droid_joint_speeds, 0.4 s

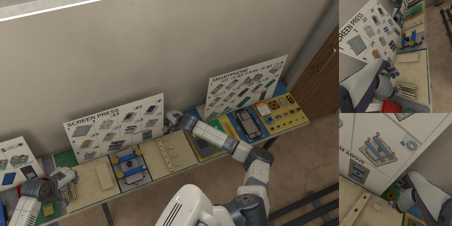R joints 40 42 -54 89 34 -55 45, 619 -238 37, 0 9 -100, 100 0 0, 23, tips 15 20 124, 15 73 125, 6 43 74, -10 41 66, -22 40 59. L joints 26 63 -37 110 80 -57 -25, 479 265 119, 0 0 -100, -57 82 0, 26, tips 15 -26 124, 24 -68 125, 7 -67 125, -10 -41 66, -21 -39 59. Torso joints 814. Base. Camera -12 158 1404, 44 -27 -86, -40 -91 8

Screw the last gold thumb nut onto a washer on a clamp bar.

[-0.01, -0.02, 0.00, -0.02, -0.01, 0.01, 0.00, 0.76, 0.000, 0.000, 0.000, 0.000, 0.000, 0.000, 0.000, 0.000, 0.000, 0.000, 0.000, 0.000, 0.000, 0.000, 0.000, 0.00, 0.00, 0.00, 0.00, 0.00, 0.00, 0.00, 0.73, 0.000, 0.000, 0.000, 0.000, 0.000, 0.000, 0.000, 0.000, 0.000, 0.000, 0.000, 0.000, 0.000, 0.000, 0.000, 0.000, 0.000, 0.000, 0.000]
